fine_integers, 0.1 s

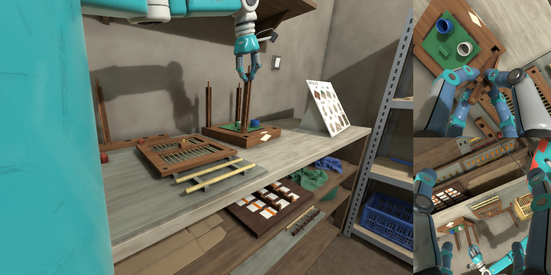R 369 -203 295, -15 62 -77, -39 68 62, 126, tips 0 -73 123, 72 0 123, 0 72 123, -72 0 123. L 602 492 261, 26 5 -96, 12 -99 -2, 11, tips 0 12 122, 12 0 123, 0 -12 123, -14 0 123. Base. Head 55 16. Camera 132 76 216, 55 79 -28, 82 -57 0
36869,-20308,29491,6750,-28720,-10642,12610,0,-7258,12321,7238,0,12328,0,7241,12326,-7239,0,12327,60164,49218,26090,-30750,-1775,-4144,1095,0,1230,12243,1229,0,12294,0,-1205,12314,-1401,0,12287,0,0,0,9602,2808

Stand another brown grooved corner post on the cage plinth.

36813,-20289,29518,6760,-28717,-10643,12610,0,-7253,12323,7235,0,12329,0,7235,12329,-7235,0,12329,60642,48951,25796,-30919,-1383,-4204,0,0,-139,11411,-871,-100,10999,-200,1094,10814,890,-100,10880,-12,0,1,9600,2807
